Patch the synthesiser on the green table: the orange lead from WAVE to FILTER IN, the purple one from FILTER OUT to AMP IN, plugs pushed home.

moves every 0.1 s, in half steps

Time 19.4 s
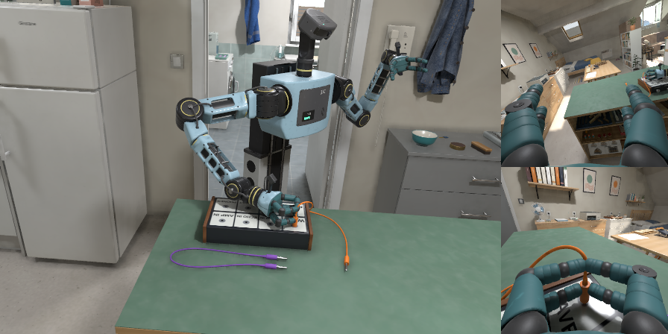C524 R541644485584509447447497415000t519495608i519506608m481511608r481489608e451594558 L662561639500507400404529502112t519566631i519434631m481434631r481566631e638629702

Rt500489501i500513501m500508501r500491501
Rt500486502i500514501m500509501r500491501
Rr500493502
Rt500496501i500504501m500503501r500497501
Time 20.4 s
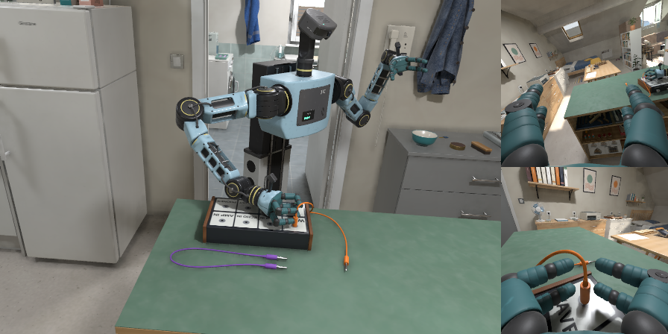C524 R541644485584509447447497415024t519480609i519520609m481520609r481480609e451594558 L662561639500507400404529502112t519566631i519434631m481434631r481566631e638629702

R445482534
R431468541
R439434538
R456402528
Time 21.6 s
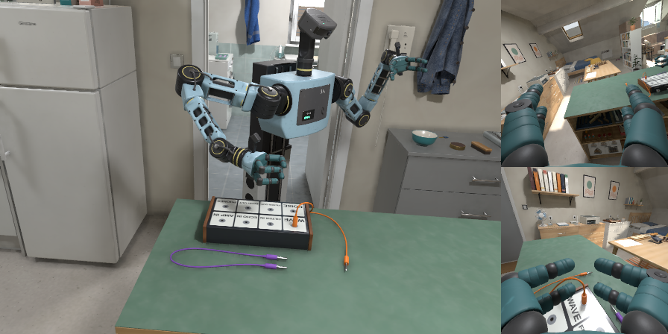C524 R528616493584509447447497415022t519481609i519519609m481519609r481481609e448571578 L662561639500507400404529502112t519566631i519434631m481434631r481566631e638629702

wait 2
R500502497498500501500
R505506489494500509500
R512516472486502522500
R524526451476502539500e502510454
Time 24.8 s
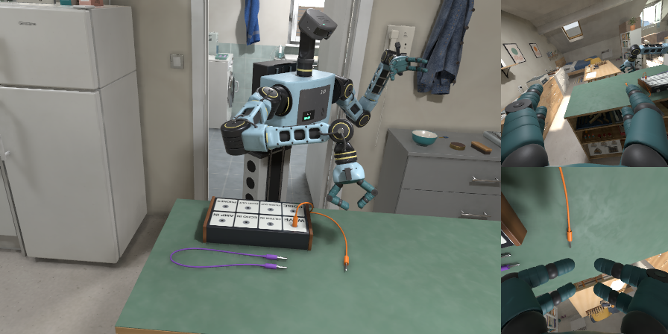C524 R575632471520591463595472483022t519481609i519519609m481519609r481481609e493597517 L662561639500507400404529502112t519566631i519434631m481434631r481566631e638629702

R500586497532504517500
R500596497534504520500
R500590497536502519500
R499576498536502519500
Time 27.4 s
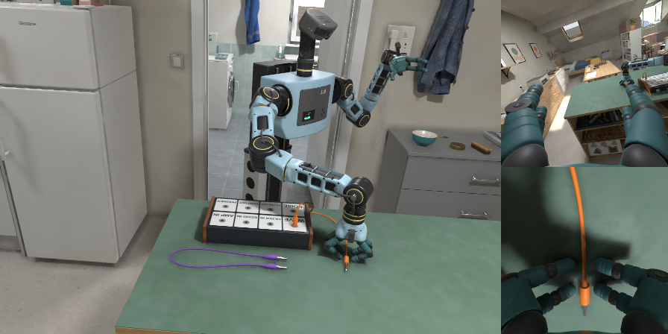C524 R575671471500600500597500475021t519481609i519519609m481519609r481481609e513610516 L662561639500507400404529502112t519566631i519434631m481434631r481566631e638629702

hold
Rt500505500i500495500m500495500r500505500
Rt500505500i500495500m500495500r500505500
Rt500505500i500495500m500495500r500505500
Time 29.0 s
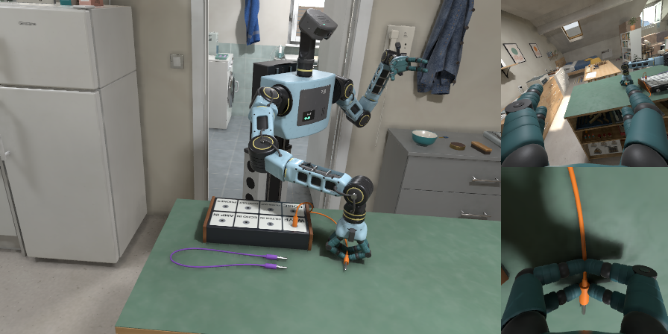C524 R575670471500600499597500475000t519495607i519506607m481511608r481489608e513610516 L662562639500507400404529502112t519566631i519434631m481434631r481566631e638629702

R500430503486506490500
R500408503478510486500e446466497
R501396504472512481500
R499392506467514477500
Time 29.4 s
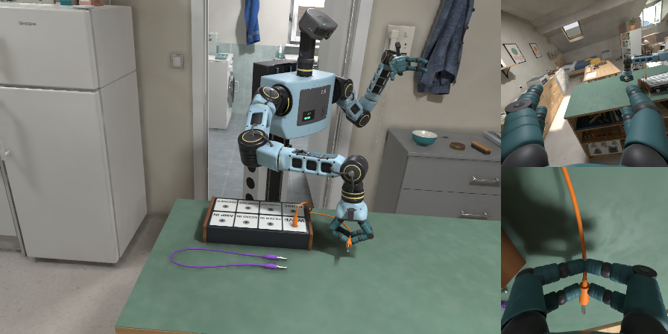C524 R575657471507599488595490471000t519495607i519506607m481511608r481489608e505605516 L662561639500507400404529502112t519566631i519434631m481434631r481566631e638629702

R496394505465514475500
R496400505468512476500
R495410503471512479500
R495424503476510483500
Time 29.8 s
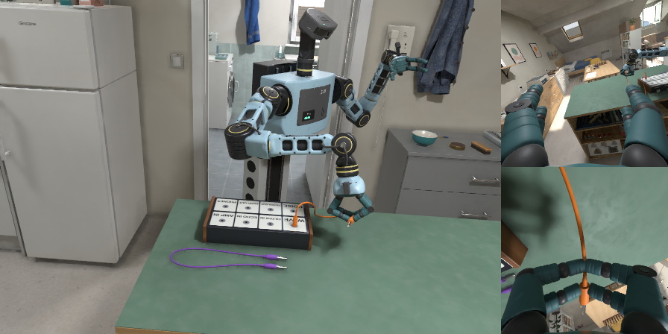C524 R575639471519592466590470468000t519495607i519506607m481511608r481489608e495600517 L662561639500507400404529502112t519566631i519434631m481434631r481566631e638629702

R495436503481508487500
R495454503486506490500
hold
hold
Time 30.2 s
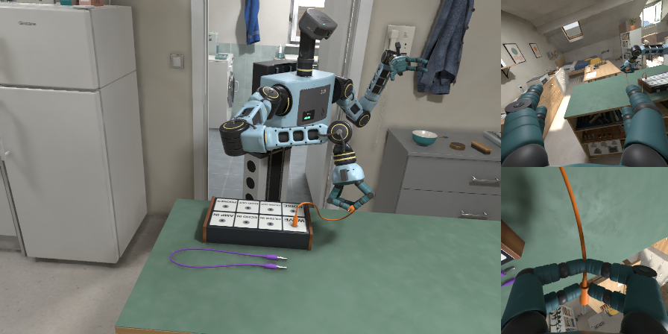C524 R575632471522588459587463467000t519495607i519506607m481511608r481489608e491598518 L662561639500507400404529502112t519566631i519434631m481434631r481566631e638629702

hold
hold
hold
R498498501 B500500495
B500500485
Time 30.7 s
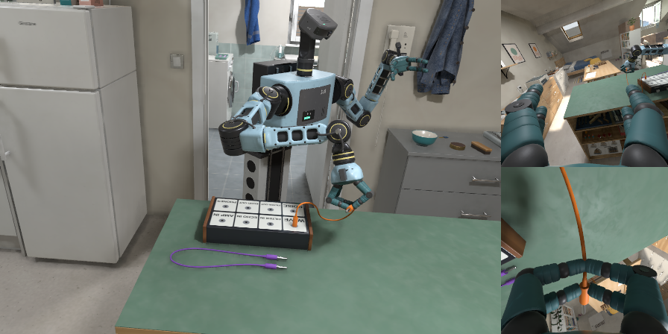C524 R573631471521588458587463466000t519495607i519506607m481511608r481489608e491598518 L662562638499507400404529504112t519566631i519434631m481434631r481566631e638629702

B500500473
B500500462
B500500453
B500500445
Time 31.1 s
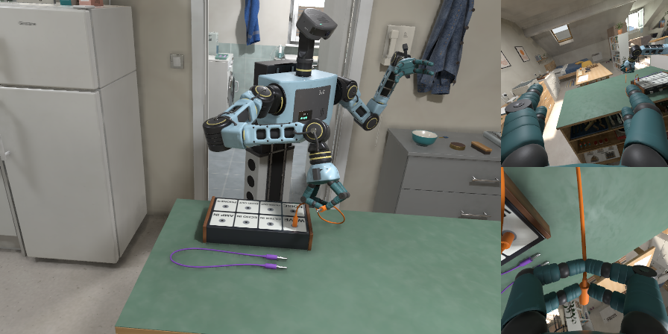C524 R553631469516588456582463456000t519495607i519506607m481511608r481489608e478598525 L662562623486507401406529515112t519566631i519434631m481434631r481566631e645629691

B500500437
B500500431
B500500426
B500500424
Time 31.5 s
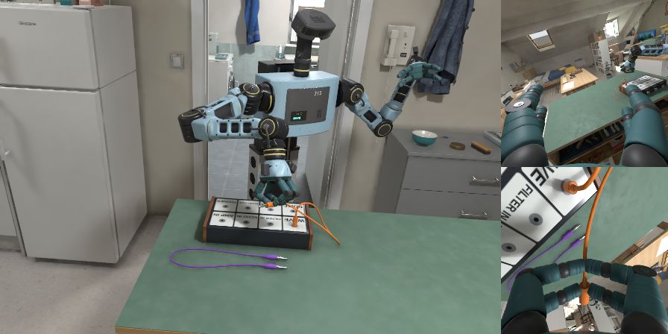C524 R517631471506588454570463439000t519495607i519506607m481511608r481489608e457598541 L656562598465507407411529535112t519566631i519434631m481434631r481566631e655629669

B500500423
B500500423
B500500424
B500500428
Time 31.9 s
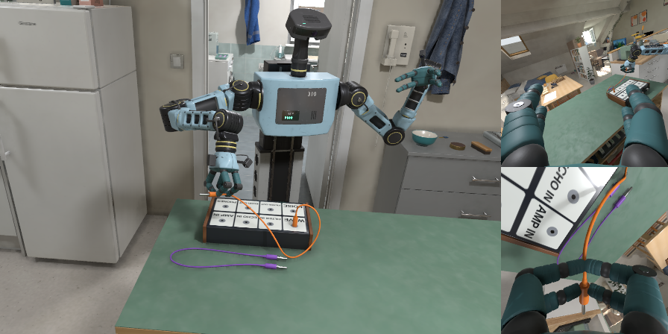C524 R479631482496588453554463425000t519495607i519506607m481511608r481489608e437598564 L645561573444507417422529555112t519566631i519434631m481434631r481566631e660629643

B500500434
B500500441
B500500449
B500500458
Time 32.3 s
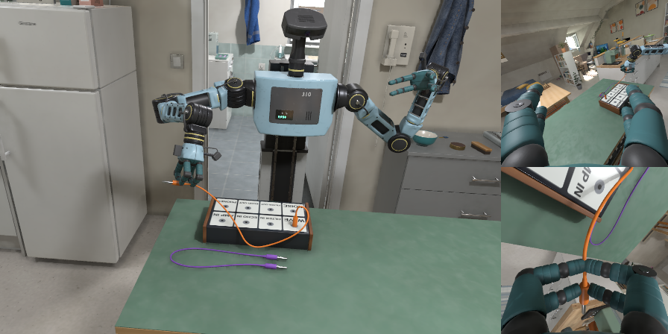C524 R456631495488588455542463417000t519495607i519506607m481511608r481489608e426598585 L634561559432507427431529567112t519566631i519434631m481434631r481566631e659629622

B500500468
B500500479
B500500490
hold
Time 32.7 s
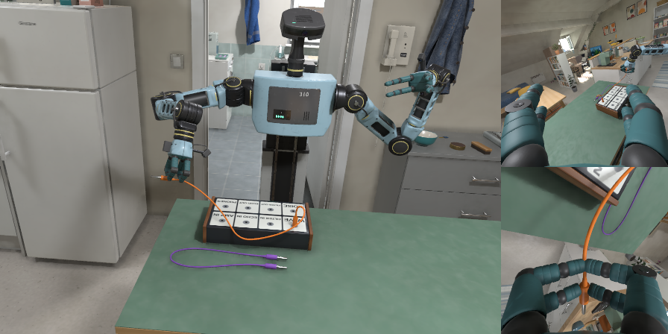C524 R447631501485588456536463414000t519495607i519506607m481511608r481489608e423598594 L628561553427507432436529571112t519566631i519434631m481434631r481566631e658629614

hold
hold
hold
R514500502501500492500
R530502500502502484500
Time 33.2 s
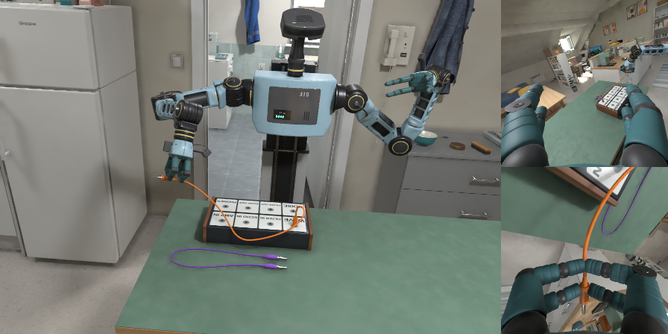C524 R447631501485588456536463414000t519495607i519506607m481511608r481489608e423598593 L628561553427507432436529571112t519566631i519434631m481434631r481566631e658629614

R549504499504504472500
R563504499505504464500
R575502498506504458500
R581500497506506454500
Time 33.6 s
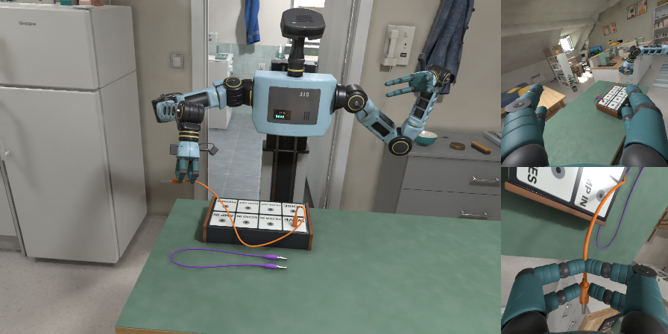C524 R457632500501591458527459413000t519495607i519506607m481511608r481489608e425600591 L628561553427507432436529571112t519566631i519434631m481434631r481566631e658629614

R585498496507506452500
R585494496507506452500
R586490494507504452500
R584488494507506452500
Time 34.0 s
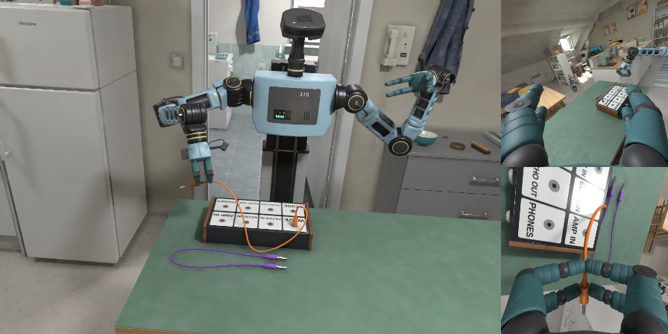C524 R472632499523589461513458410000t519495607i519506607m481511608r481489608e427603588 L628561553427507432436529571112t519566631i519434631m481434631r481566631e658629614

R584486494507506452500
R582482493507506452500
R578478493505506452500
R578478493505504450500e514518488
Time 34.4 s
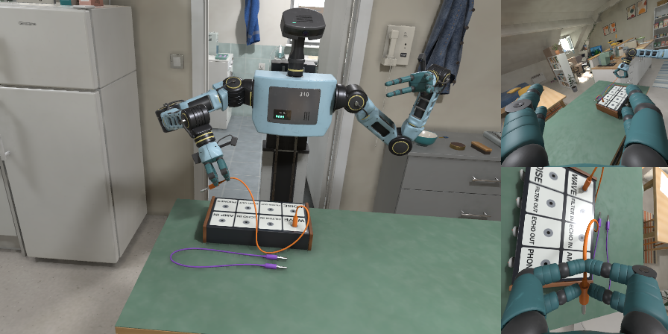C524 R486629498545581463498460408000t519495607i519506607m481511608r481489608e430606584 L628562553427507432436529571112t519566631i519434631m481434631r481566631e658629614

R574476490505504450500
R572474490507506452500
R566474489507506452500
R564476489507506452500
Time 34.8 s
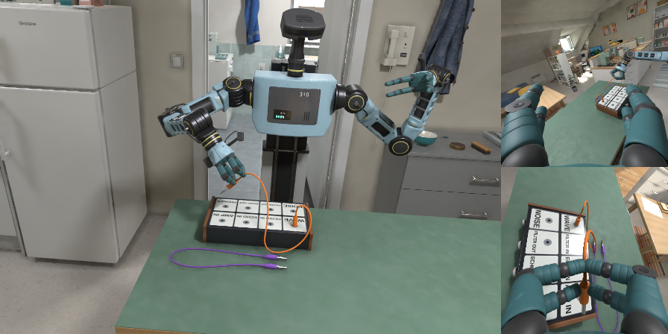C524 R499625496564568464485466407000t519495607i519506607m481511608r481489608e433609582 L628561553427507432436529571112t519566631i519434631m481434631r481566631e658629614

R561478486505506452500
R557480486505506452500
R553482485505506452500
R549486485507506452500
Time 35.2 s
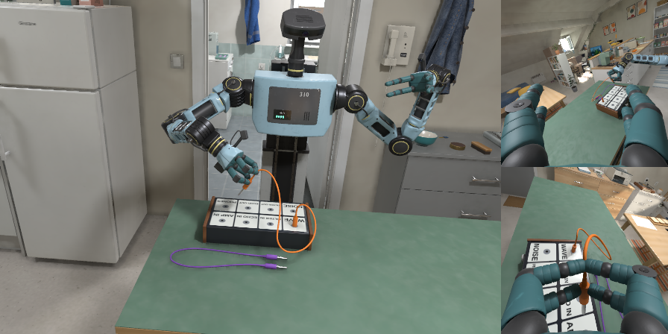C524 R509621493579550464474474407000t519496607i519506607m481511608r481489608e437615581 L628561553427507432436529571112t519566631i519434631m481434631r481566631e658629614

R545492484507506452500t500510492
R541498484507506452500
R535508483505506452500
R527518484504506456500
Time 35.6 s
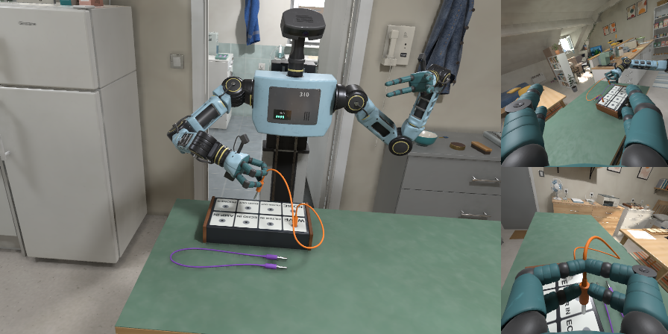C524 R516620490588528463466486407000t519496607i519506607m481511608r481489608e442622580 L628562553427507432436529571112t519566631i519434631m481434631r481566631e658629614

R520538485505506462500
R514552488504506470500
R509556493503504480500
R504550499502502488500
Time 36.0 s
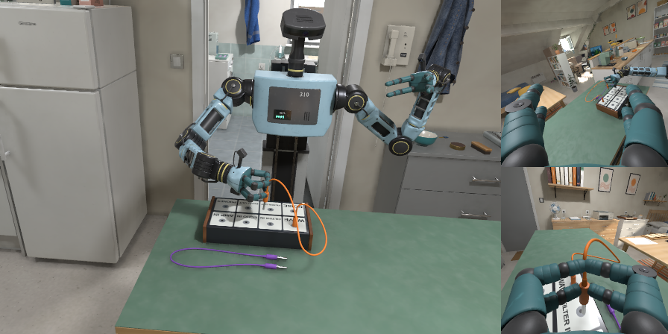C524 R519627487591513461461496408000t519496607i519506607m481511608r481489608e448630582 L629562553427507432436529571112t519566631i519434631m481434631r481566631e658629614

R500532500
hold
hold
hold
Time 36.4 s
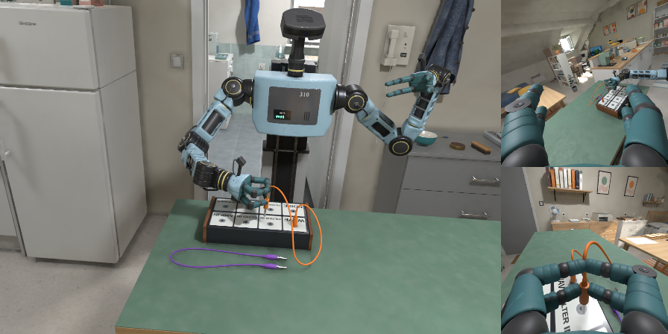C524 R520631487591511461461497408000t519496607i519506607m481511608r481489608e450633582 L629562553427507432436529571112t519566631i519434631m481434631r481566631e658629614

hold
hold
hold
R497498504
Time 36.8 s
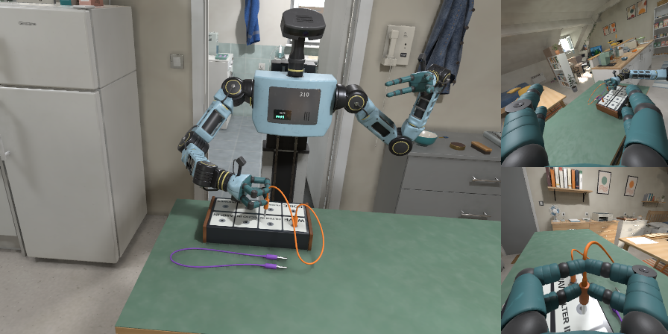C524 R520631487591511461461497408000t519496607i519506607m481511608r481489608e450633582 L629562553427507432436529571112t519566631i519434631m481434631r481566631e658629614

hold
hold
hold
hold
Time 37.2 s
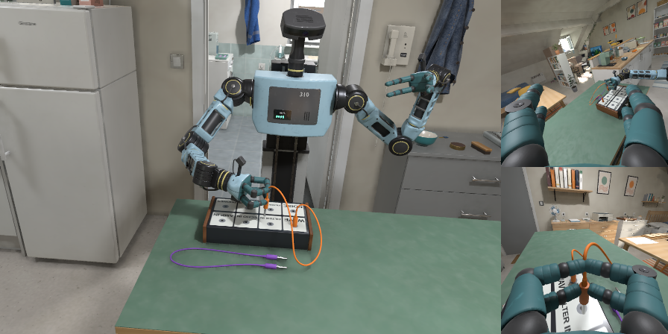C524 R519631487591511461461497408000t519496607i519506607m481511608r481489608e450633583 L629562553427507432436529571112t519566631i519434631m481434631r481566631e658629614

hold
hold
hold
R502510502
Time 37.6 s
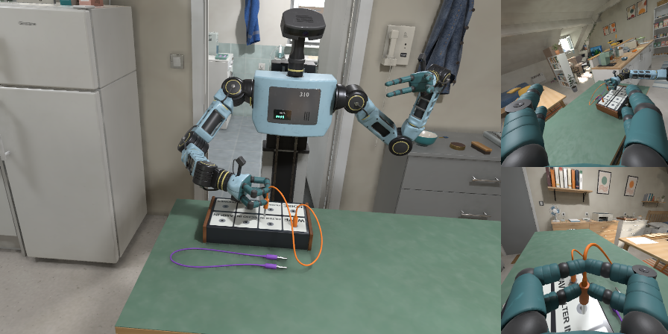C524 R519631487591511461461497408000t519496607i519506607m481511608r481489608e450632583 L629562553427507432436529571112t519566631i519434631m481434631r481566631e658629614

R506520501
R506528501
R506528501
R510520499
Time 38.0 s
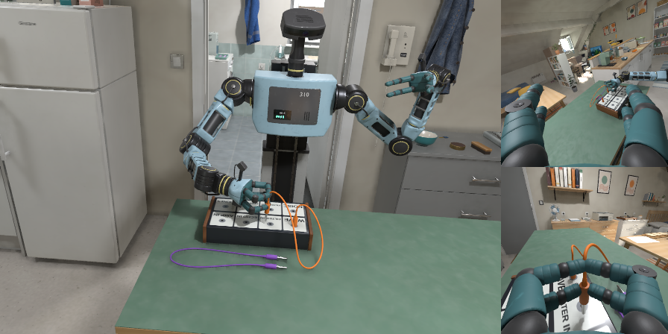C524 R520635487591511461461497408000t519496607i519506607m481511608r481489608e452634583 L629562553427507432436529571112t519566631i519434631m481434631r481566631e658629614

R516510498
R523502497
R527500496e510496487
R525500493
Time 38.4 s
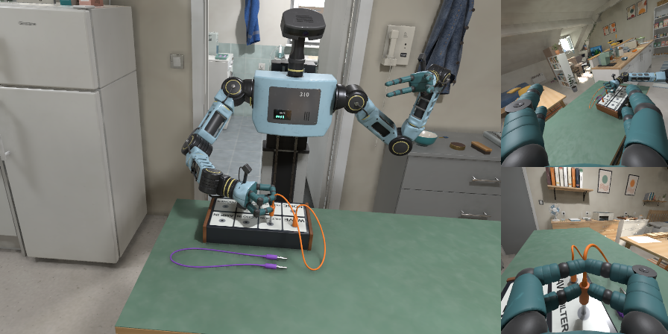C524 R525636486591511461461497408000t519496607i519506607m481511608r481489608e454634581 L629562553427507432436529571112t519566631i519434631m481434631r481566631e658629614

R523498493
R517498496
hold
R495496503
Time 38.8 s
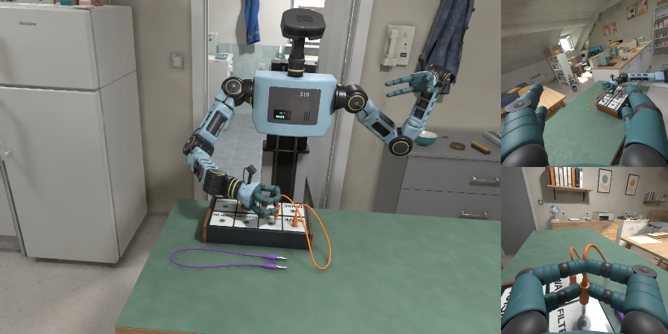C524 R527636485591511461461497408000t519496607i519506607m481511608r481489608e455634580 L629562553427507432436529571112t519566631i519434631m481434631r481566631e658629614

R485496508
R479496509
R479498507
R485502506
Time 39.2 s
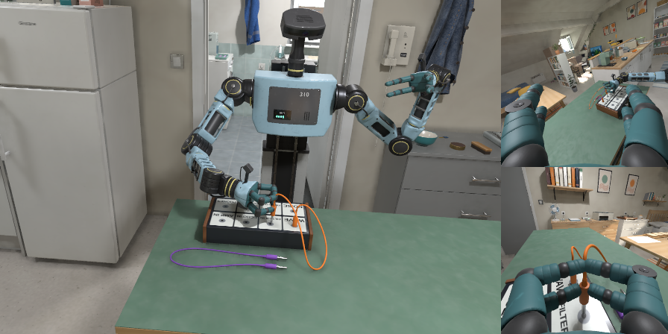C524 R524636486591511461461497408000t519495607i519506607m481511608r481489608e454634581 L628562553427507432436529571112t519566631i519434631m481434631r481566631e658629614

R492508503
R495512503
R497512504
R497508504
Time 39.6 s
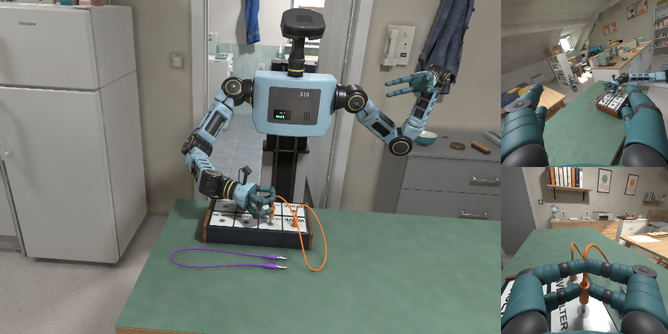C524 R524638486591511461461497408000t519495607i519506607m481511608r481489608e454634582 L629562553427507432436529571112t519566631i519434631m481434631r481566631e658629614

hold
hold
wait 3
R497506504
R495514503
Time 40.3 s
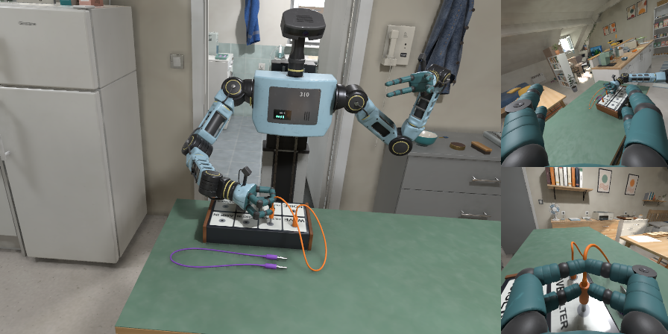C524 R524639486591511461461497408000t519496607i519506607m481511608r481489608e454635582 L629562553427507432436529571112t519566631i519434631m481434631r481566631e658629614

R495522505
R495526503
R497532504
R498534502
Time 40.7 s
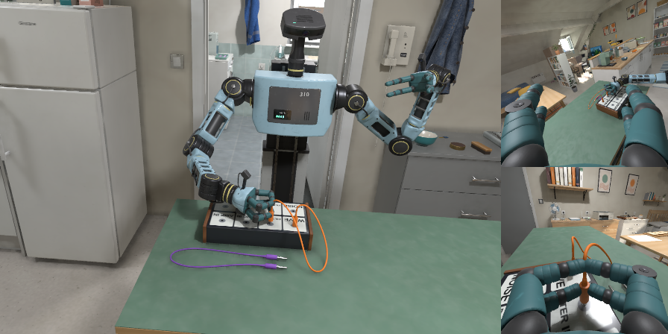C524 R523642486591510461461497408000t519496607i519506607m481511608r481489608e455636582 L629561553427507432436529571112t519566631i519434631m481434631r481566631e658629614

R498536502
R498540502
hold
R498522502
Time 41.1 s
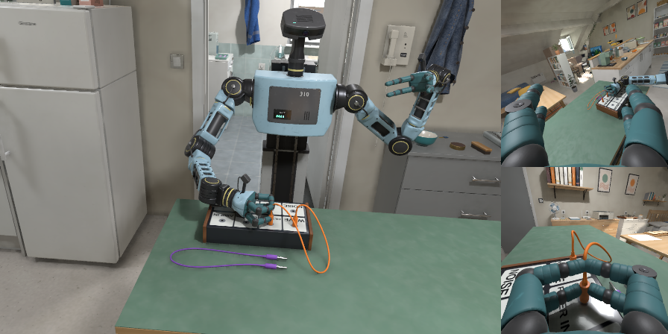C524 R523645486591510461461496408000t519496607i519506607m481511608r481489608e456636582 L629561553427507432436529571112t519566631i519434631m481434631r481566631e658629614

hold
hold
hold
R498506502
R498494502
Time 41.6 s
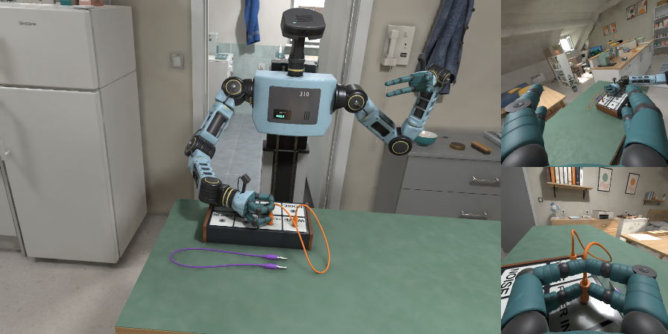C524 R523645486591511461461496408000t519496607i519506607m481511608r481489608e456636582 L629561554427507432436529571112t519566631i519434631m481434631r481566631e658630614

R500492502
hold
R500494502
hold
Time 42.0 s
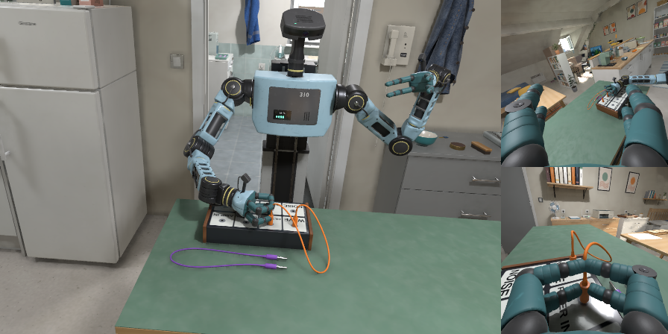C524 R523644486591511461461497408000t519496607i519506607m481511608r481489608e455636583 L628562552427507432436529571112t519566631i519434631m481434631r481566631e658629614

hold
hold
Rt500508493i500486487m500484486r500515487
Rt500499498i500496495m500493493r500506494
Rt500489501i500509500m500504499r500495500
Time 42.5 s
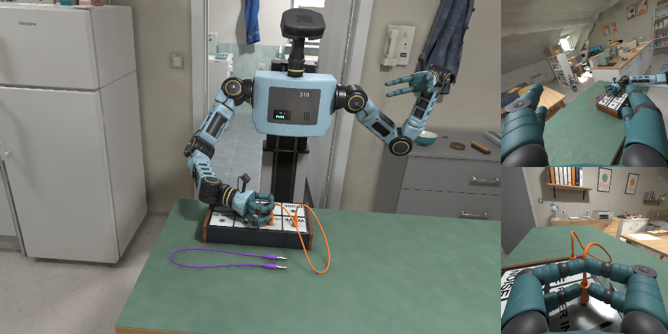C524 R523644486591510461461497408000t519494607i519506607m481512608r481488608e456637583 L628561553427507432436529571112t519566631i519434631m481434631r481566631e658629614

Rt500486502i500514502m500508501r500492502
Rt500486502i500515502m500509501r500491501
Rt500488502i500509502r500492501
R499498504t500493502m500503501r500497501
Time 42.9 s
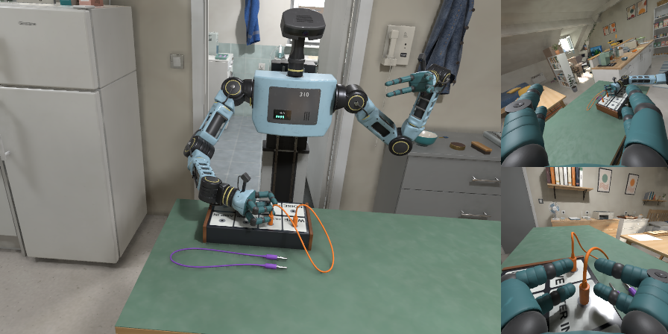C524 R523644486591510461461497408023t519480609i519519609m481519609r481480609e456636583 L628561553427507432436529571112t519566631i519434631m481434631r481566631e658629614

Rt500500501
Rt500503500r500501500
Rr500501500
hold
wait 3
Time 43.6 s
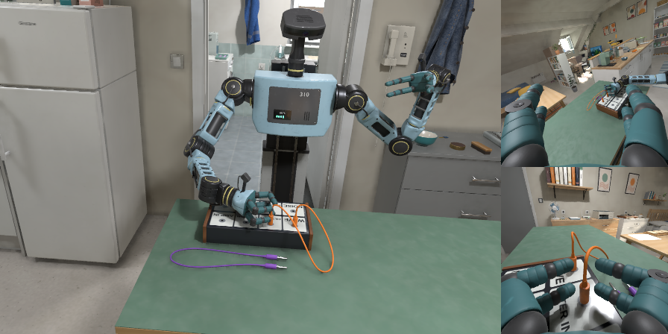C524 R523644486591511461461497408024t519480609i519520609m481520609r481480609e455636583 L629562553427507432436529571112t519566631i519434631m481434631r481566631e658629614

hold
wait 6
R485496508 L505508493504494499500t500494500i500506500m500506500r500494500
R466492515 L513518480510488499500t500488500i500512500m500512500r500488500
R440484526 L521532465518480499500t500488500i500512500m500512500r500488500
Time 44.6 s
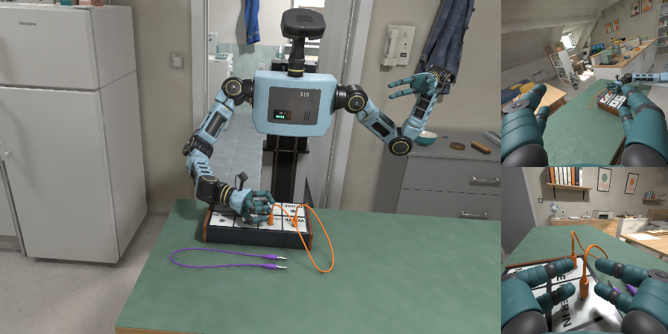C524 R520643488591511461461497408024t519480609i519520609m481520609r481480609e454636584 L630564550430510429433527570100t519558631i519441631m481441631r481559631e658629614

R425472534e449488535 L529542456522472499500t500489500i500511500m500511500r500489500
R431440531e443476528 L535550452527468498500t500489500i500511500m500511500r500489500
R448408525500500500500e443464518 L541556451529464498500t500489495i500511497m500511497r500489497
R460394514506508503500 L545560454531462496500t500489490i500511493m500511493r500489493
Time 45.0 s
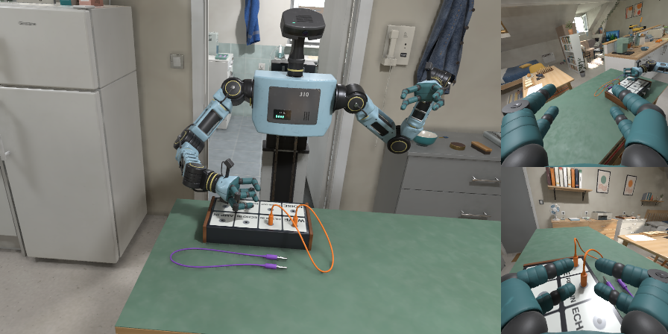C524 R511635492591511460460497408024t519480609i519520609m481520609r481480609e445633589 L635571543441519422424519562077t519546631i519452631m481452631r481548631e658629618

R460402509513518508500 L548562458533462497500t500484483i500513486m500513486r500487486
R454426508518526513500 L550562463533462497500t500485484i500516483m500516483r500484483
R446450509524530516500 L549562469531462496500t500488488i500513486m500513486r500487486
R442468512526534518500 L548562474531462496500t500491493i500510489m500510489r500490489
